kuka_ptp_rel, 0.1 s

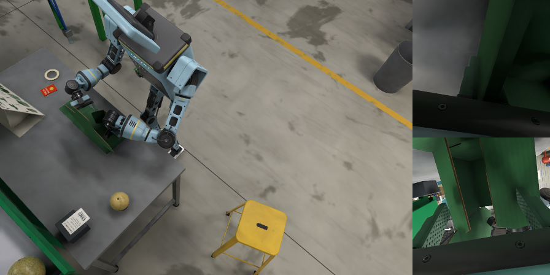R joints 26 15 -3 97 83 -81 110, 458 -124 96, 18 93 -32, -98 19 0, 91. L joints 65 22 -63 102 54 -104 68, 427 83 72, 1 0 -100, 2 -100 0, 9. Torso joints 480. Base. Camera 772 908 1647, -40 -25 -88, -67 74 9

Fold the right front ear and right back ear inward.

R: PTP_REL {A1 1.83, A2 0.36, A3 -1.05, A4 -2.30, A5 1.51, A6 -2.52, A7 -1.74}
R: GRIP(88.4)
L: GRIP(0.4)
